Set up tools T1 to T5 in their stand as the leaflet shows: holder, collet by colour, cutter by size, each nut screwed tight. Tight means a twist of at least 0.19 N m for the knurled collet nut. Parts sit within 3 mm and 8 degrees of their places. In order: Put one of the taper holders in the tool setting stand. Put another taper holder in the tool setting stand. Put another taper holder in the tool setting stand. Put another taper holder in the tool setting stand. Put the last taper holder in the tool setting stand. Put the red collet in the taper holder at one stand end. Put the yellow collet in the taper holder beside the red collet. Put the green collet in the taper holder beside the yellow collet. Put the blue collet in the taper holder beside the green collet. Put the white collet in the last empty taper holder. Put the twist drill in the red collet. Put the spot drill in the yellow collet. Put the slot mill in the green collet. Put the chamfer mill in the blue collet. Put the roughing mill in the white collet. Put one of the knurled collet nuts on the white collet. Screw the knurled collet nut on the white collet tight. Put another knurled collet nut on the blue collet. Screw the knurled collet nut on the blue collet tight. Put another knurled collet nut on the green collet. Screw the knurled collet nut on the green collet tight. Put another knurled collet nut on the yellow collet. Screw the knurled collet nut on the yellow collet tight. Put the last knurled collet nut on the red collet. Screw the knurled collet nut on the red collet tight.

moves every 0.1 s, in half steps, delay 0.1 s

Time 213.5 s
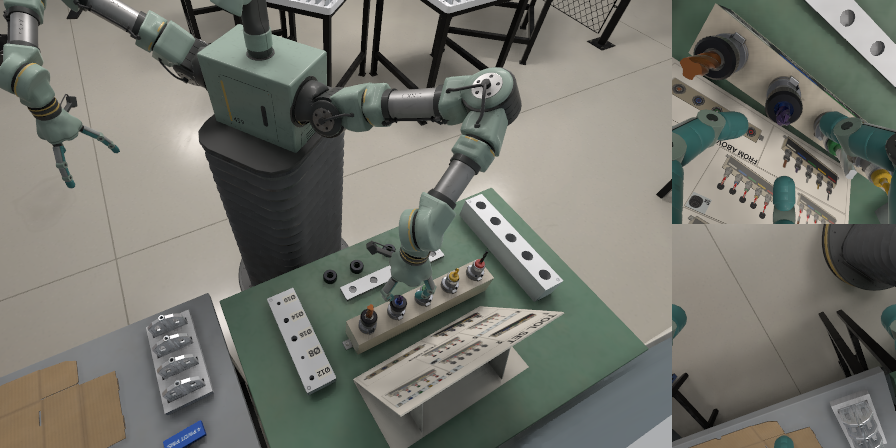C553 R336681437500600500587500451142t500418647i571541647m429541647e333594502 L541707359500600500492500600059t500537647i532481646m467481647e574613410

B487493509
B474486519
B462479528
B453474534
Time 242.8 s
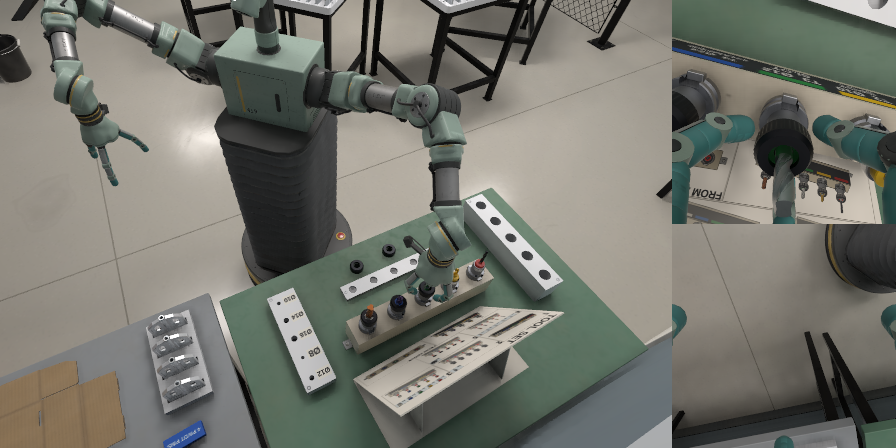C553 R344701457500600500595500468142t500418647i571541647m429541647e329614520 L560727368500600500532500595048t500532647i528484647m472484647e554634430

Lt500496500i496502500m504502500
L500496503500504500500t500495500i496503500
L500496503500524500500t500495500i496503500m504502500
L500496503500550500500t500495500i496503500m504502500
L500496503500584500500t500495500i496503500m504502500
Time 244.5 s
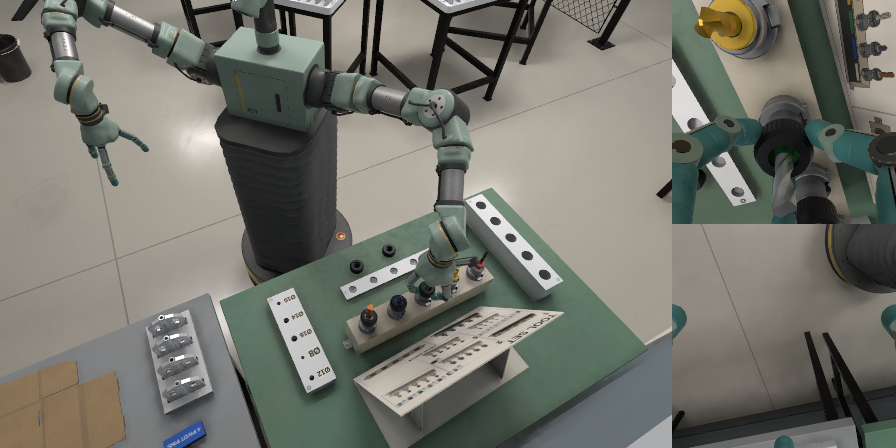C553 R344701457500600500595500468142t500418647i571541647m429541647e329614520 L560727368500600500542500409036t500526646i523487646m477487646e562640434

L499496504500636500500
L499496504500636500500
L499496504500636500500
L499496504500636500500e506514500
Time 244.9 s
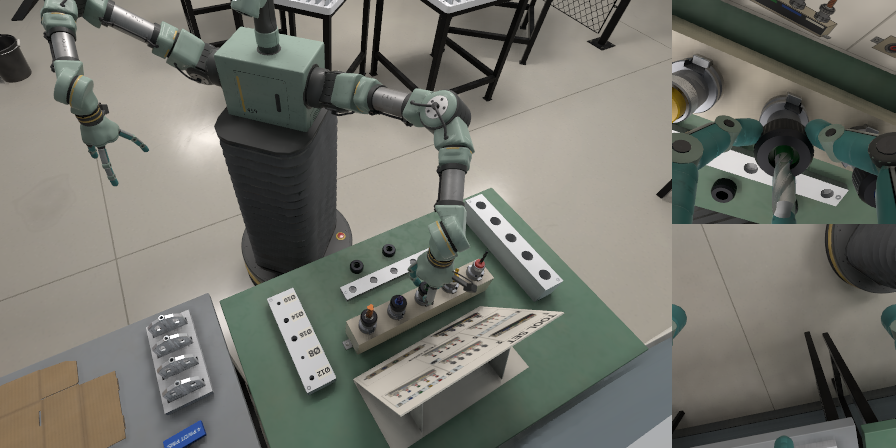C553 R344701457500600500595500468142t500418647i571541647m429541647e329614520 L560727368500600500462500407036t500526646i523487646m477487646e563641434

L499496504500636500500
L499496504500638500500
L499496504500638500500
L500496503500636500500
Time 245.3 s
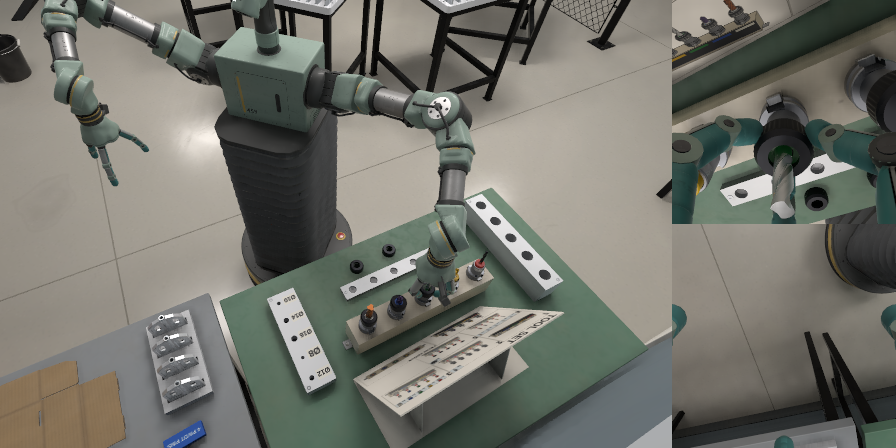C553 R344701457500600500595500468142t500418647i571541647m429541647e329614520 L560727368500600500406500465036t500526646i523487646m478487646e565643435

L500496503500636500500
L500496503500636500500
L500496503500628500500
L500496503500590500500
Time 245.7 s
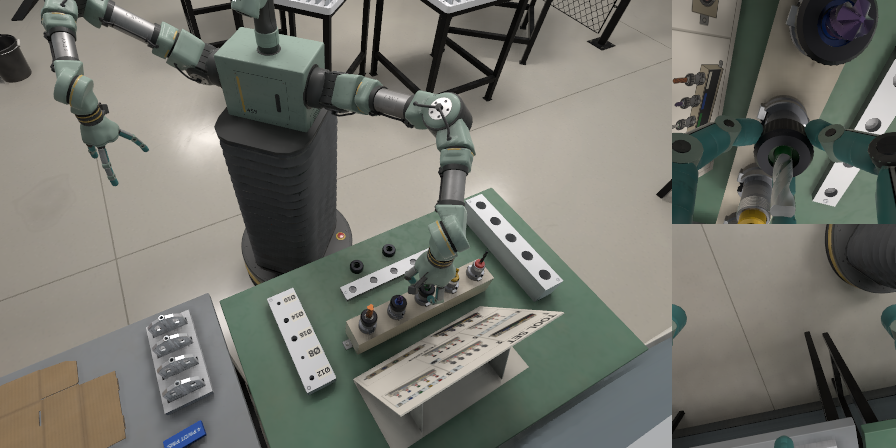C553 R344701457500600500595500468142t500418647i571541647m429541647e329614520 L560727368500600500410500545036t500526646i523487646m477487646e565644435

L500496503500546500500t500489496m512508495
hold
hold
hold
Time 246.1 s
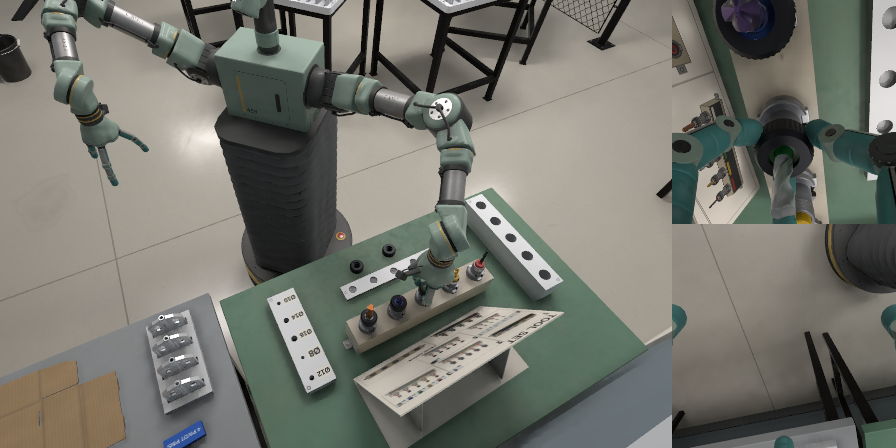C553 R344701457500600500595500468142t500418647i571541647m429541647e329614520 L560727368500600500427500569036t500526646i522487646m477487646e565644435

Lt500492497i490505496m510506496
L500494503500494500500t500497499i496502499m503502499
L500494503500476500500t500501500i501500500m499500500e499504496
L500496503500452500500t500502500i502499500m498499500
L499496504499418499500t500503500i502498500m497499500
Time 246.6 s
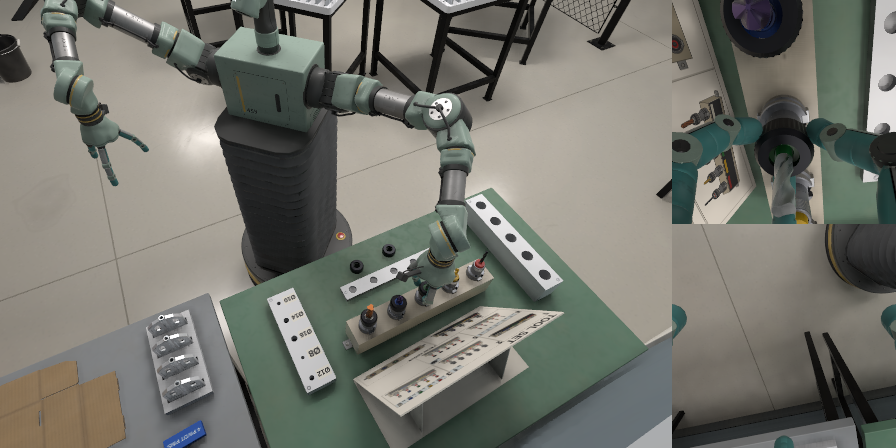C553 R344701457500600500595500468142t500418647i571541647m429541647e329614520 L560727368500600500419500559039t500527647i524487646m476486646e565644435

L499498504499392499500t500504500i503497500m496498500
L497496503500374500500i503498500m497498500
L499496501500368500500t500502500
L500496503500366500500t500501500e493500493
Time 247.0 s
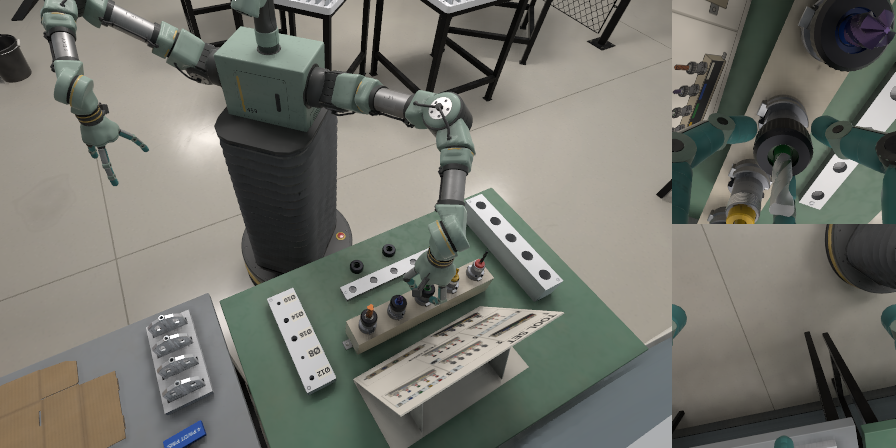C553 R344701457500600500595500468142t500418647i571541647m429541647e329614520 L560727368500600500400500493047t500531647i527484646m472485646e564643435

L500496503500364500500t500501500
L499496504500364500500
L500496503499366499500
L500496503499366499500
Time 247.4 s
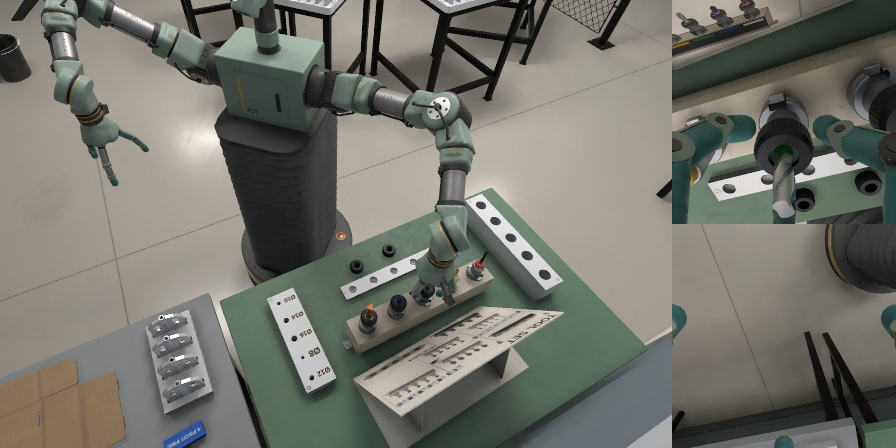C553 R344701457500600500595500468142t500418647i571541647m429541647e329614520 L560727368500600500437500423048t500532647i527484646m472484646e564642434

L499496504500366500500
L497496503500366500500e492498494
L499496501500366500500
L500496503499366499500
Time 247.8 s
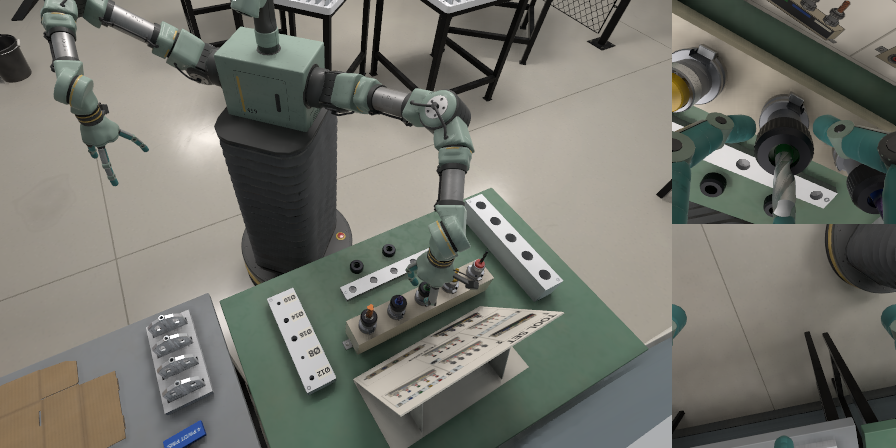C553 R344701457500600500595500468142t500418647i571541647m429541647e329614520 L560727368500600500512500401048t500532647i527484646m472484646e563641434

L500496503499364499500
L499496504500364500500
L499496504500366500500
L500498503500366500500
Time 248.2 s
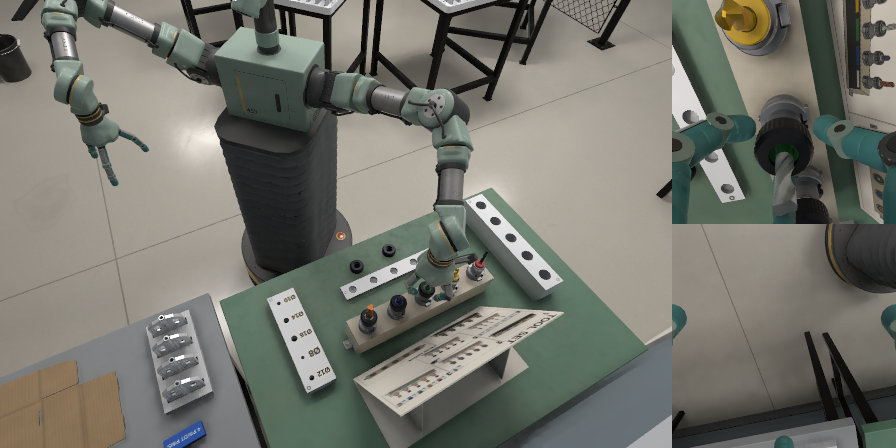C553 R344701457500600500595500468142t500418647i571541647m429541647e329614520 L560727368500600500581500441048t500532647i527484646m472484646e561639433

L499496501500366500500
L500498503500364500500e486494491
L500496503500366500500
L500496503499366499500
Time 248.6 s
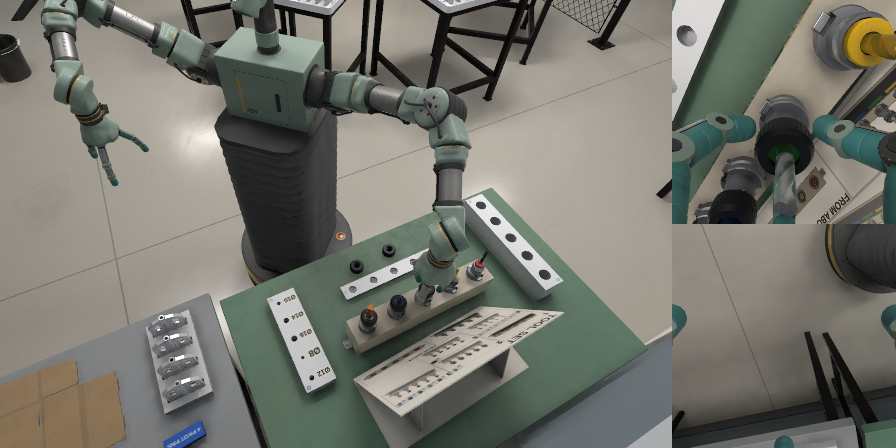C553 R344701457500600500595500468142t500418647i571541647m429541647e329614520 L560727368500600500598500518048t500532647i527484646m472484646e559637432

L499496504500366500500
L499496504500366500500
L497496503500366500500
L500498503500366500500e479492487
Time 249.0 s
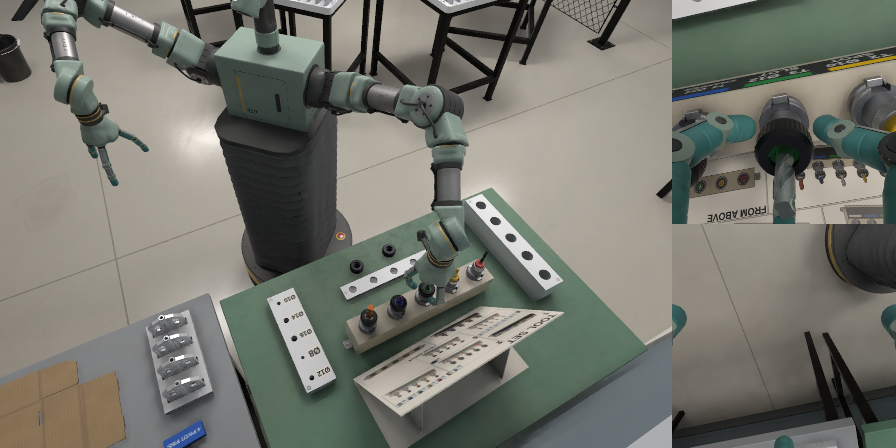C553 R344701457500600500595500468142t500418647i571541647m429541647e329614520 L560727368500600500554500584048t500532647i527484646m472484646e555634431

L500498503499372499500
L500498503500410500500
L499496501500454500500
L500496503
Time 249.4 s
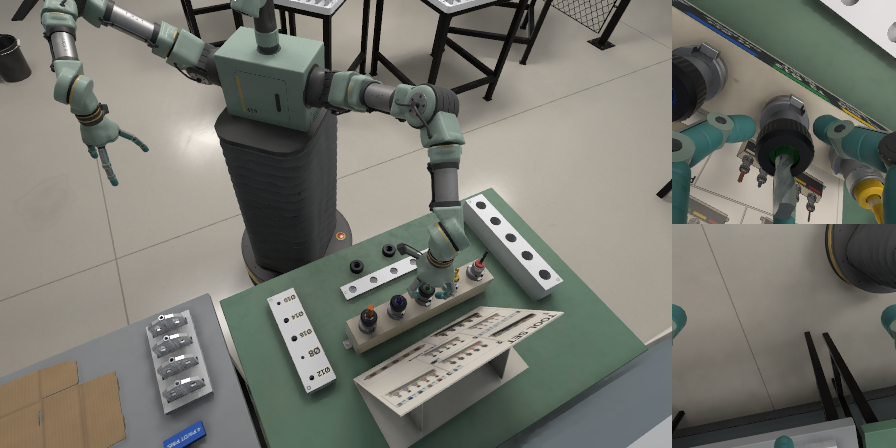C553 R344701457500600500595500468142t500418647i571541647m429541647e329614520 L560727368500600500498500600048t500532647i527484646m472484646e553633429

hold
hold
Lt500496500i497502500m503502500
L499496504499504499500t500495500i496502500m504502500
L499496504499524499500t500495500i496502500m504502500
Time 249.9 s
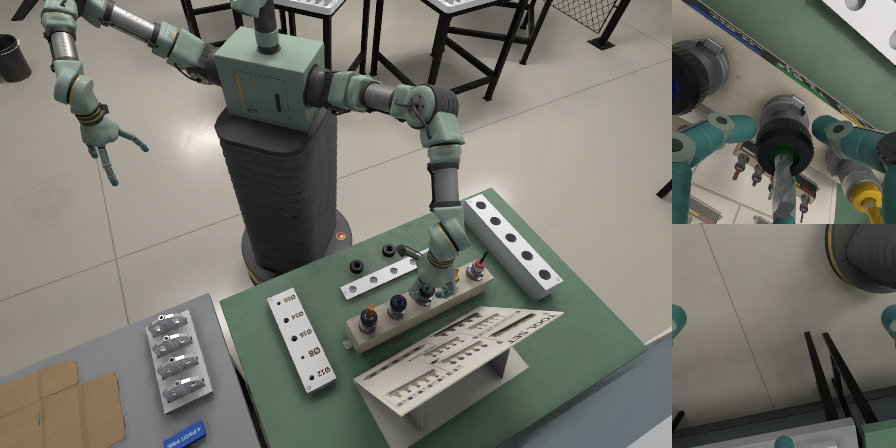C553 R344701457500600500595500468142t500418647i571541647m429541647e329614520 L560727368500600500498500600042t500529647i525486646m474485646e553633430

L500496503500550500500t500495500i496502500m504502500
L500498503500582500500t500495500i496502500m504502500
L500498503500604500500t500499500i499501500m500499500
L500498503500618500500t500495498i495504498m506503498
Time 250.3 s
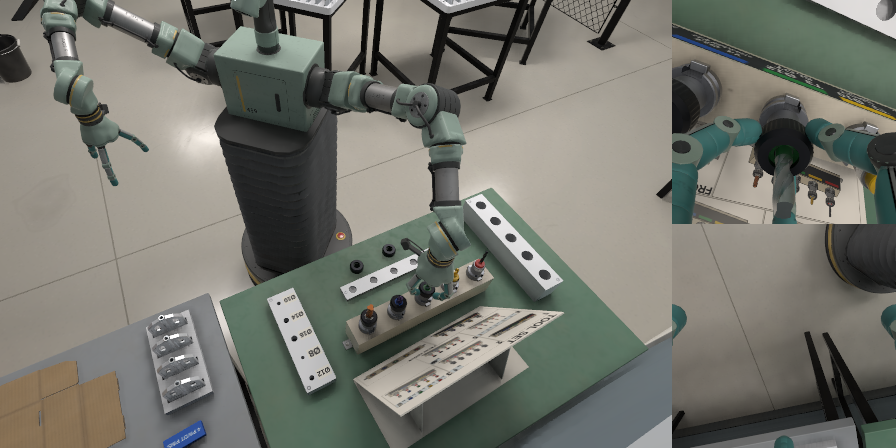C553 R344701457500600500595500468142t500418647i571541647m429541647e329614520 L560727369500600500538500592037t500526647i523486647m476487647e555634431

L500498503500624500500t500491496i489507495m512506495
L500498503500626500500t500487495i485510493m517509493
L500498503500626500500e520522506
L500496503500626500500m515508493
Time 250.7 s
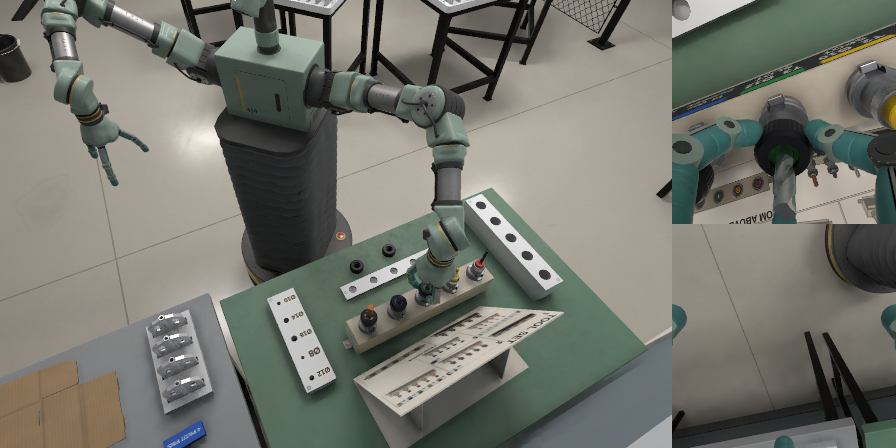C553 R344701457500600500595500468142t500418647i571541647m429541647e329614520 L560727369500600500591500541035t500525646i522487646m477487646e558636432

L500496503500624500500
L500496503500624500500
L499496501500626500500
L497496503500626500500
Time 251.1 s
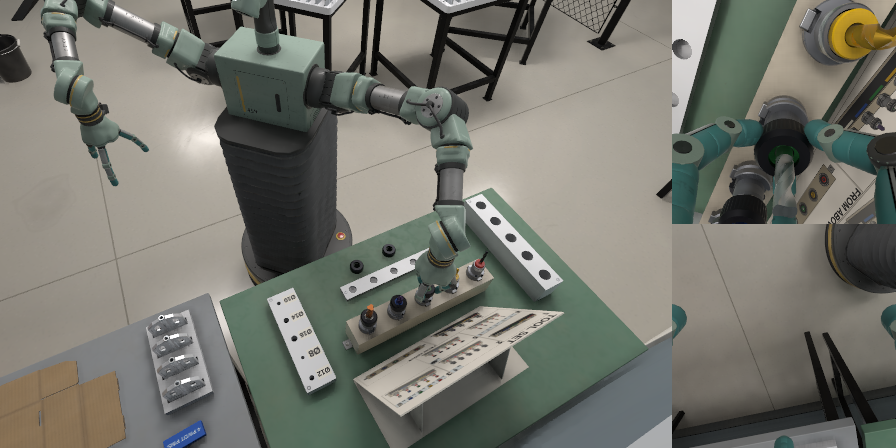C553 R344701457500600500595500468142t500418647i571541647m429541647e329614520 L560727368500600500595500468035t500525646i522487646m477487646e561639433

L497496503500626500500
L499496504500626500500
L499496504500626500500
L499496504500626500500
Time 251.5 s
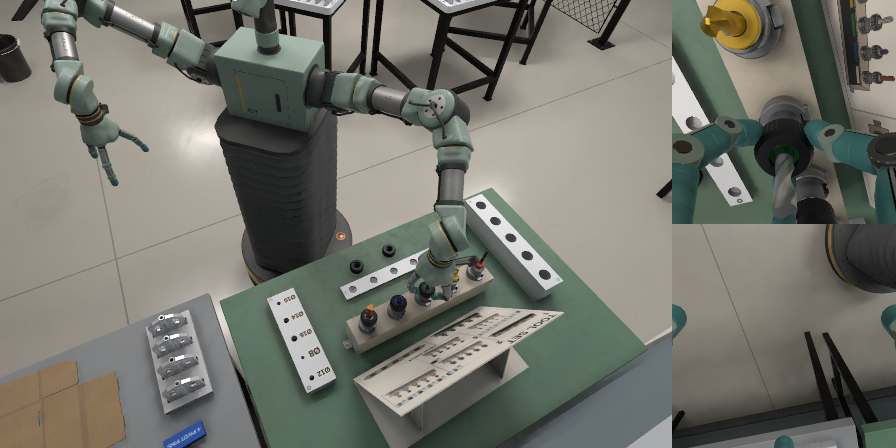C553 R344701457500600500595500468142t500418647i571541647m429541647e329614520 L560727368500600500546500411035t500525647i522487646m477487646e562640434

L499496504500624500500
L499496504500616500500
L499496504500606500500
L499496504500592500500
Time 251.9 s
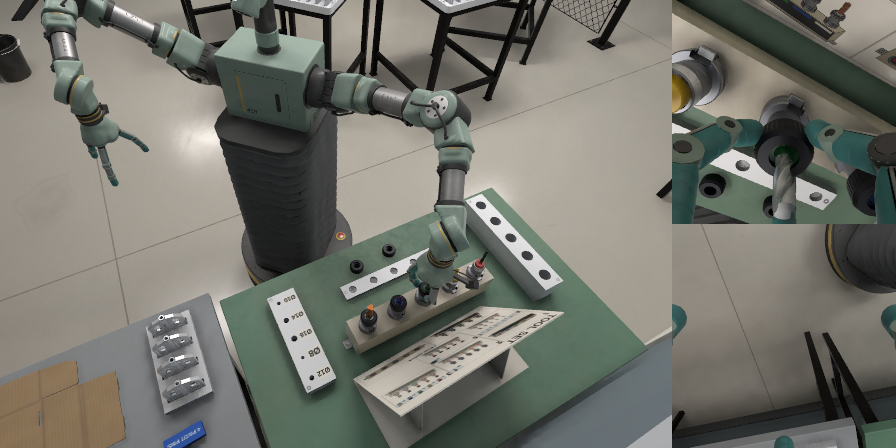C553 R344701457500600500595500468142t500418647i571541647m429541647e329614520 L560727368500600500477500403035t500525647i522487646m477487646e563641434

L499496504500582500500e504512499
L499496504500570500500
L499496504500558500500
L499496504500536500500
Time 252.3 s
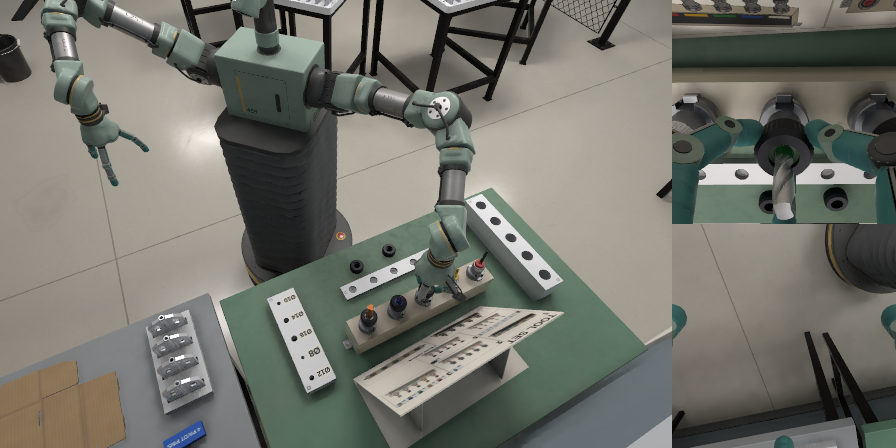C553 R344701457500600500595500468142t500418647i571541647m429541647e329614520 L560727368500600500437500422035t500525647i521487646m477488646e564642435

L499496504500518500500
Lt500488495i488511494m517505494
hold
Li490513494m518504494
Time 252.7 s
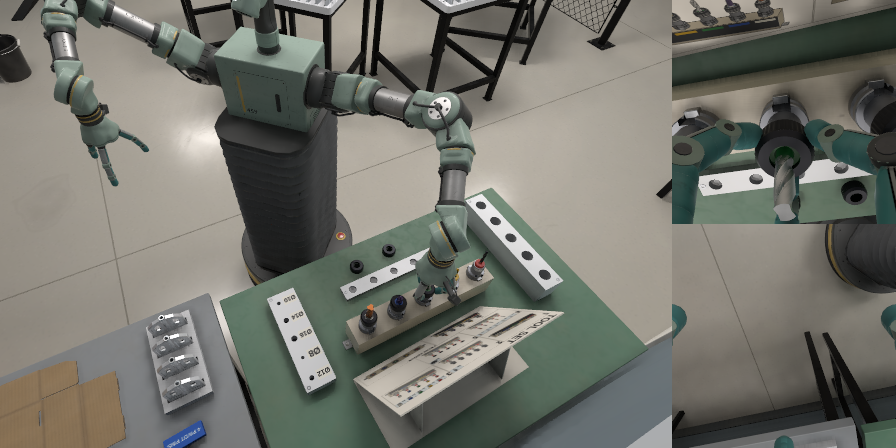C553 R344701457500600500595500468142t500418647i571541647m429541647e329614520 L560727368500600500431500427035t500525646i520486646m475489646e564643435

L497496506500502500500t500486494i487514492m521505492
L497496506500516500500t500484493i485516491m523506490
L497496506500532500500i485516490
L497496506500542500500m524506490
L497496506500540500500i485517490
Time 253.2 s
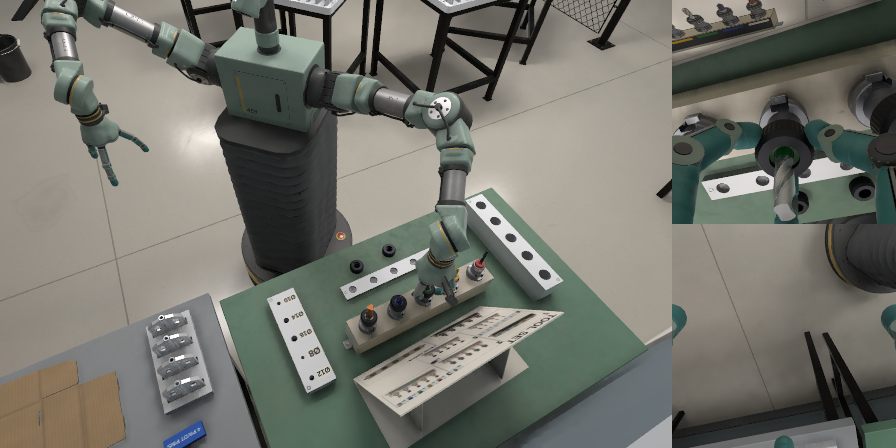C553 R344701457500600500595500468142t500418647i571541647m429541647e329614520 L560727368500600500422500437035t500525646i520485646m475490646e565643435

L497496506500528500500
Li486520490m524503490
Li486521490m523501491
hold
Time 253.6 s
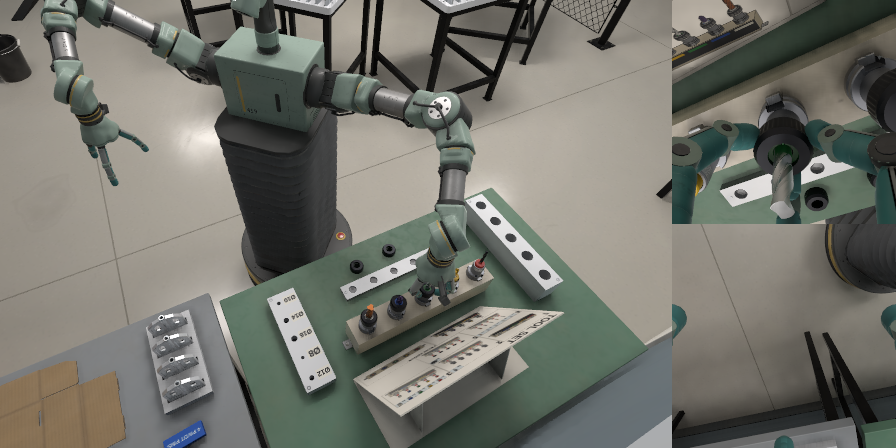C553 R344701457500600500595500468142t500418647i571541647m429541647e329614520 L560727369500600500416500446035t500525646i520484646m477492646e565643435

Li486522490m524499491
L500496503500506500500i487523490
L500496503500518500500
L500496503500534500500i487524489m524498491
L500496503500542500500i487525489m525497490
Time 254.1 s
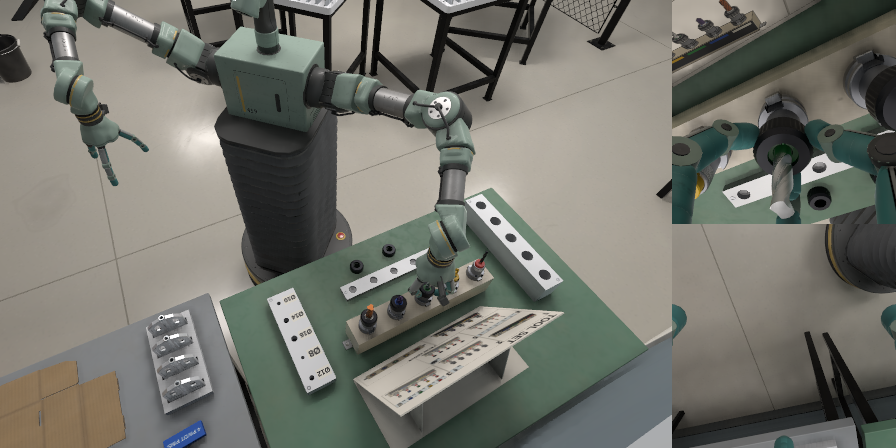C553 R344701457500600500595500468142t500418647i571541647m429541647e329614520 L560727369500600500412500453034t500525646i522486646m476491646e565643435

L500496503500540500500
L500496503500528500500i483517489m523502490
hold
hold
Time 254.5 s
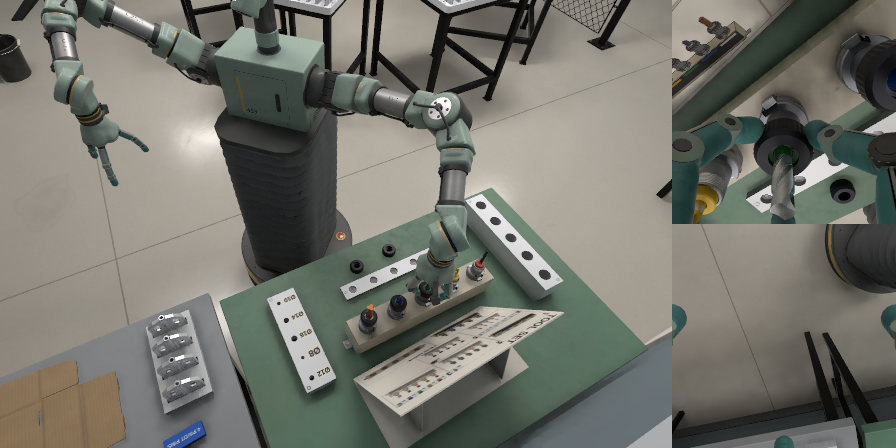C553 R344701457500600500595500468142t500418647i571541647m429541647e329614520 L560727368500600500405500469034t500525646i523489646m478487646e565643435

hold
Lt500488495i486511493m518503493
L500490503500502500500t500496498i496505498m506501498
L499464504t500501500i501500500m500499500
L498434510t500502500i502500500m499498500
L498424535499496499500t500502500i503499500m498498500
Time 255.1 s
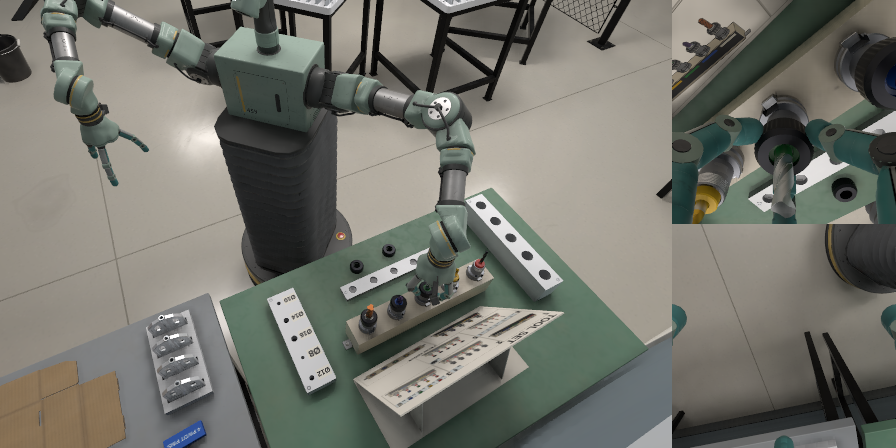C553 R344701457500600500595500468142t500418647i571541647m429541647e329614520 L560725368500600500405500469038t500527646i524488646m477486647e565641436

L498442566499486499500t500507500i506496500m494497500
L496484599500476500500t500510500i508494500m491496500e561492580
L491520617500468500500e570514586
L473550618503464500500e564532577
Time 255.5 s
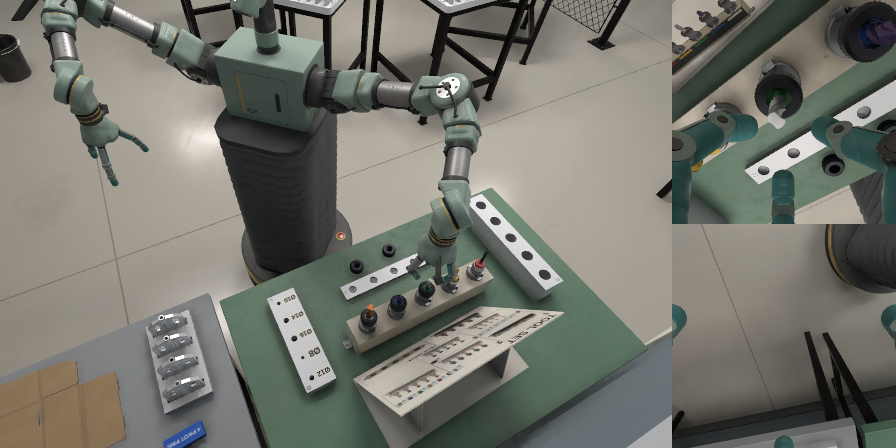C553 R344701457500600500595500468142t500418647i571541647m429541647e329614520 L560717380500600499408500461052t500535646i530484646m471483646e574638449

L453562607503462500500
L425564584503462500500i501499500
L404564560500462500500
L388562539500462500500
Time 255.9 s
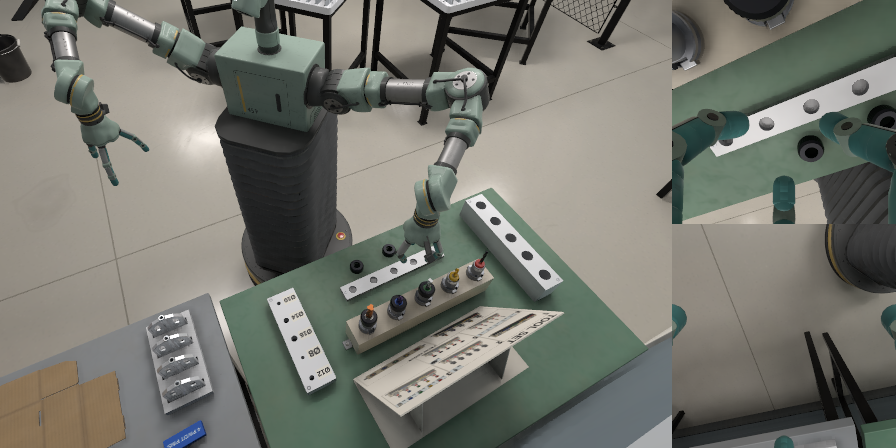C553 R344701457500600500595500468142t500418647i571541647m429541647e329614520 L551728397500600500419500441058t500537646i533482646m468481646e580643455

L382562525500462500500
L378560518500464500500
L381560515500466503500
L397556514500470503500
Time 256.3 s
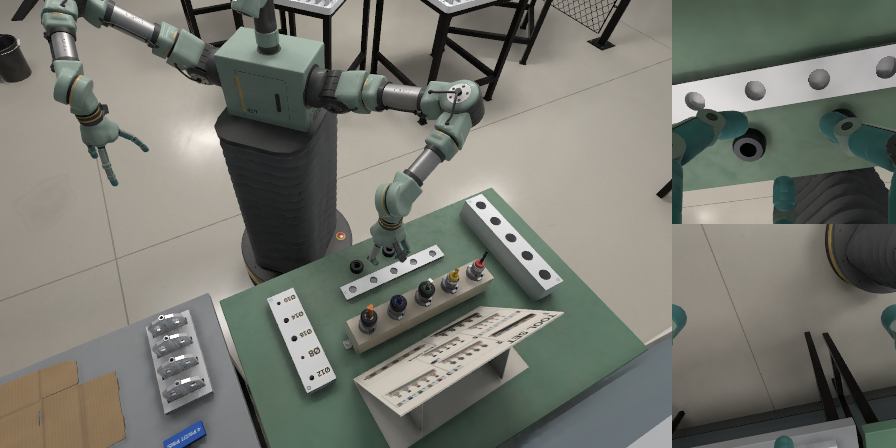C553 R344701457500600500595500468142t500418647i571541647m429541647e329614520 L531739401502600500434501425059t500537646i533481646m468481646e572645442

L419550512500474503500
L452532508
L477514505
hold
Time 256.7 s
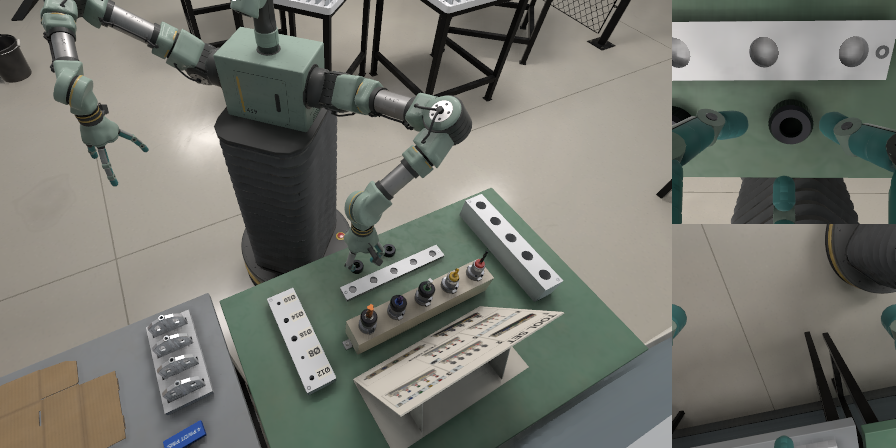C553 R344702457500600500595500468142t500418647i571541647m429541647e329614520 L518747403501600501445501416059t500537646i533481646m468481646e565646434

hold
hold
hold
L500498500
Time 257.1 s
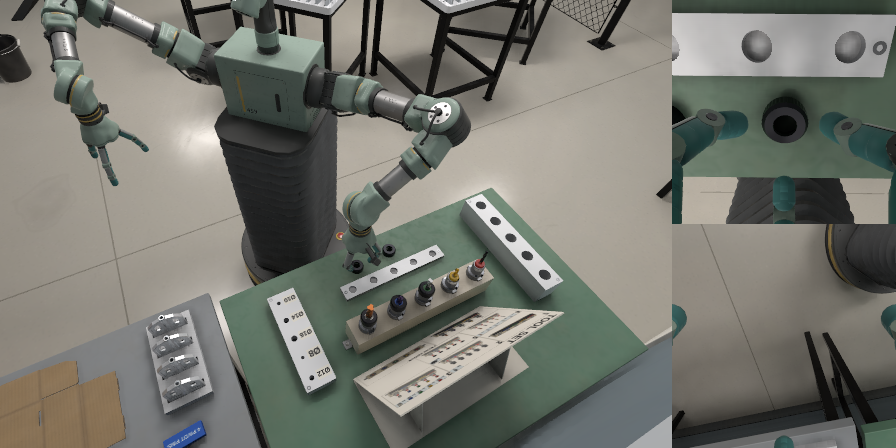C553 R344701457500600500595500468142t500418647i571541647m429541647e329614520 L517747403500600500445500416059t500537646i533481646m468481646e565646434

L500508500t500496500i496502500m504502500
L501526501
L501542501t500496500m504502500
L501550501t500496500i496502500m504502500
L500542500t500496500i496502500m504502500
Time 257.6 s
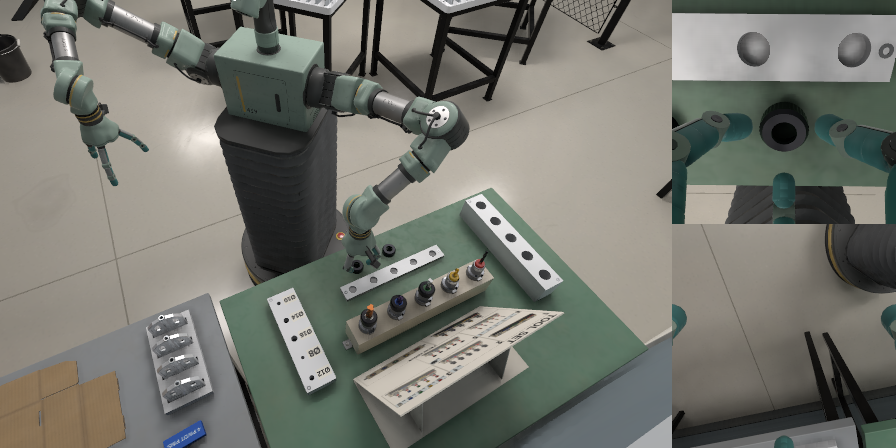C553 R344701457500600500595500468142t500418647i571541647m429541647e329614520 L517753403500600501445501416050t500533646i529483646m471483646e563649431

Lt500496500m504502500
Lt500496500i496502500m504502500
Lt500496500m504502500
L500498503t500496500i496502500m504502500
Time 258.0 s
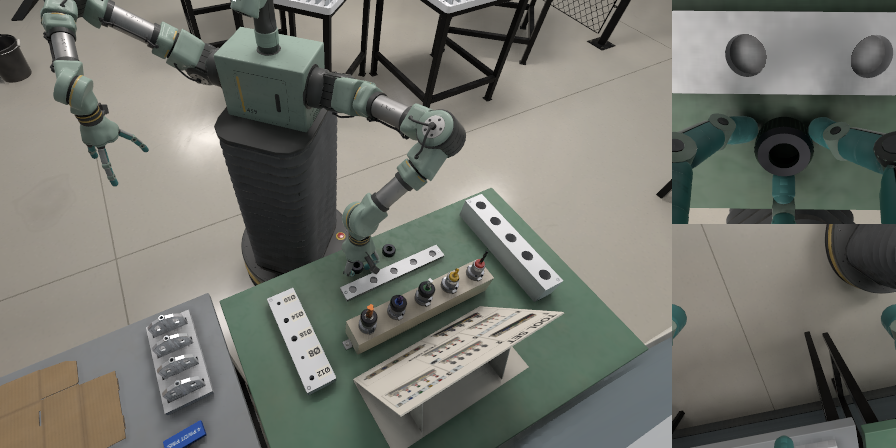C553 R344701457500600500595500468142t500418647i571541647m429541647e329614520 L517757403500600501445501416040t500528646i525486646m476486646e562651430

Lt500501500i496502500m504503500
Lt500499499i499501499m502502499
Lt500495499i495503498m505504498
Lt500491497i491505496m509506496
Lt500491497i490506496m510506495
Li490506496
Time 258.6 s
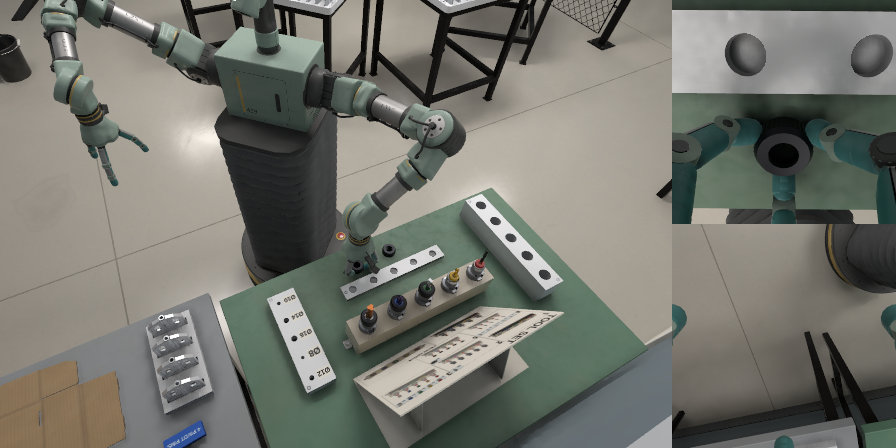C553 R344701457500600500595500468142t500418647i571541647m429541647e329614520 L517757403500600500445500416036t500526646i523487646m478487646e562651430

L501492501499498501500
L501464501499496501500m510506496
L506432500500490500500
L518402496499468499500e531464543
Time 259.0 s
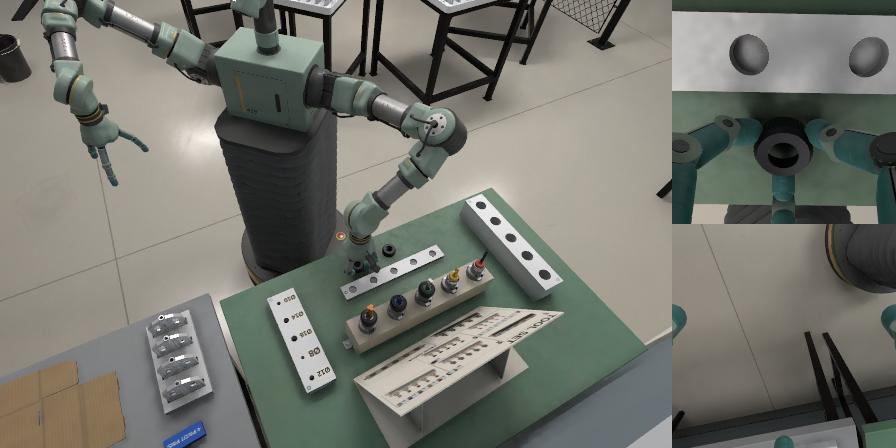C553 R344701457500600500595500468142t500418647i571541647m429541647e329614520 L518752403500600500447500415035t500526646i523487646m478487646e564649432

L533390491500442500500
L547396485500416500500
L555414480500400500500
L561436477501392499500
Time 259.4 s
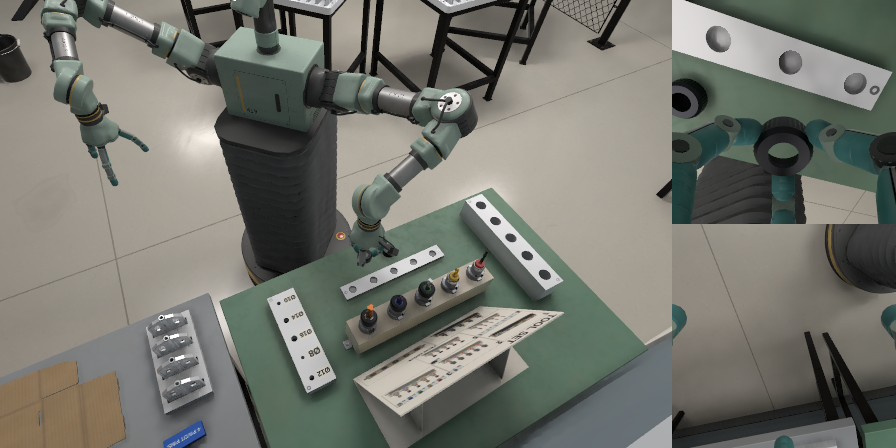C553 R344701457500600500595500468142t500418647i571541647m429541647e329614520 L525735400500600499488499401035t500526646i523487646m478487646e572644443

L561450477501390499500
L563458478501390499500e524512527
L561462480500390500500
L561464480500392500500
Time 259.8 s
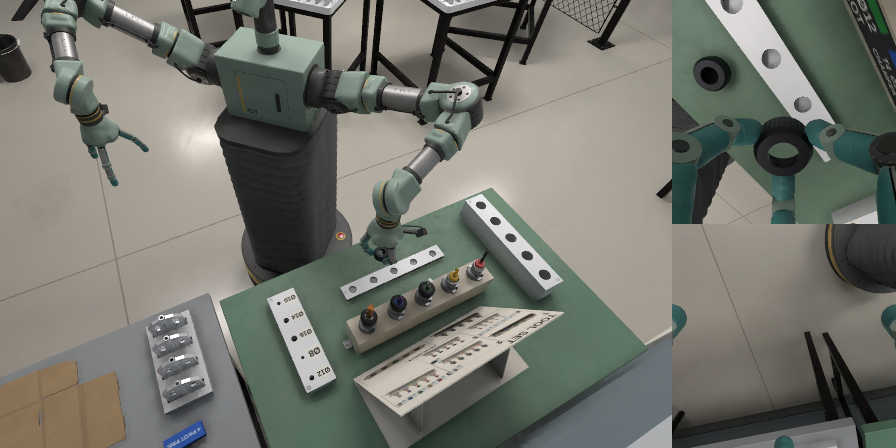C553 R344701457500600500595500468142t500418647i571541647m429541647e329614520 L536727395500600500552500415035t500526646i523487646m478487646e577646449

L563464478500392500500
L561464477499392499500
L561462477500390497500
L560462478501390499500
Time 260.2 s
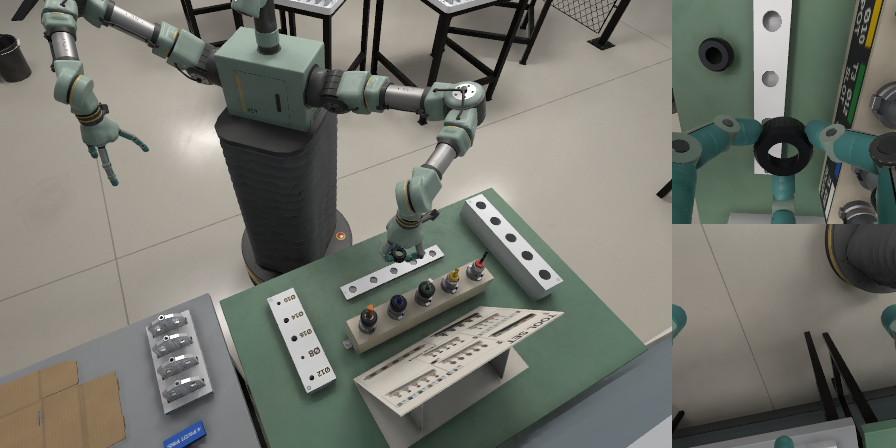C553 R344701457500600500595500468142t500418647i571541647m429541647e329614520 L546722391500600500594500465035t500526646i523487646m478487646e580648452

L561464480500390500500e503502503
L560464478500392500500e501502501
L561464480499392499500
L561462480499390499500
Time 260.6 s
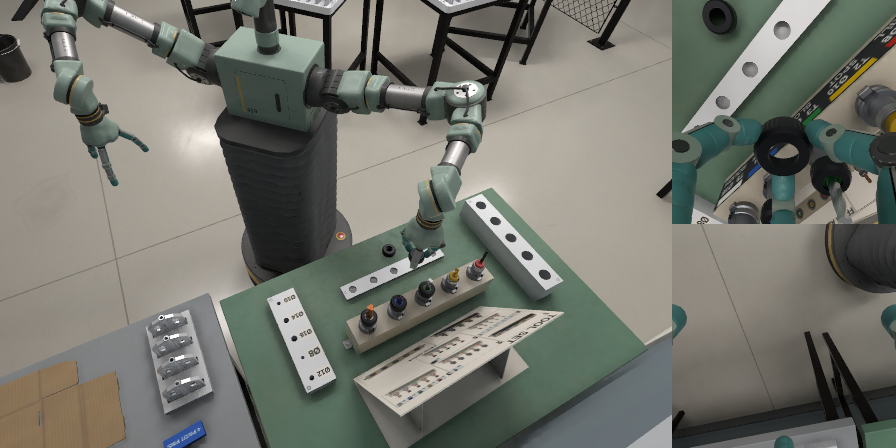C553 R344701457500600500595500468142t500418647i571541647m429541647e329614520 L557716387500600500595500530035t500526646i523487646m478487646e580648453

L561462480499390499500
L560464478500390500500
L560464478500392500500
L560464478500390500500
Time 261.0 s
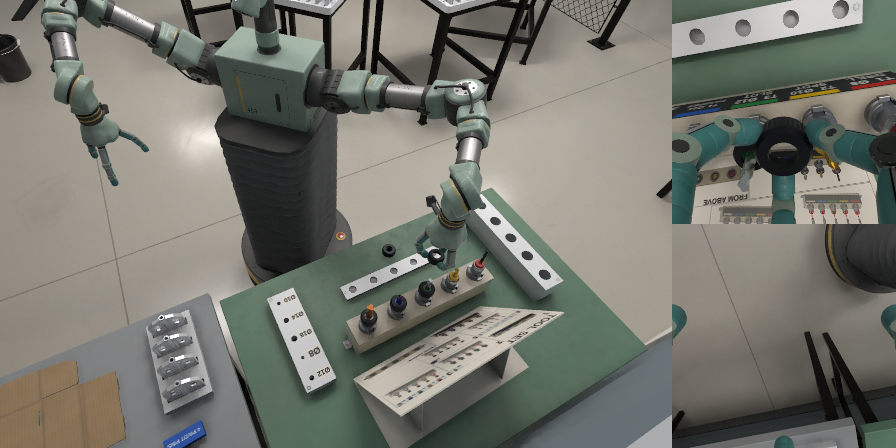C553 R344701457500600500595500468142t500418647i571541647m429541647e329614520 L568710382500600500556500583035t500526646i523487646m478487646e579646452

L558464480500392500500e485490481
L553472482500402500500i490505496m509507496
L544482485500420500500
L528490492499448499500
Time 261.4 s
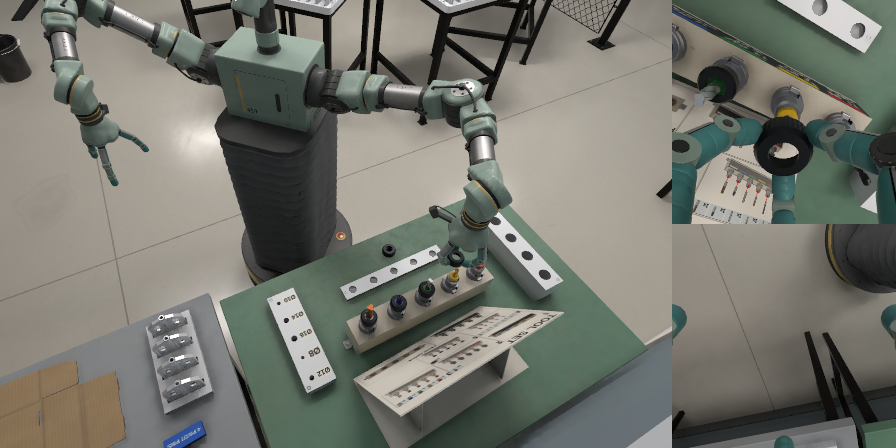C553 R344701457500600500595500468142t500418647i571541647m429541647e329614520 L578706378499600500499500600035t500526646i523487646m478487646e577645449

hold
hold
hold
hold
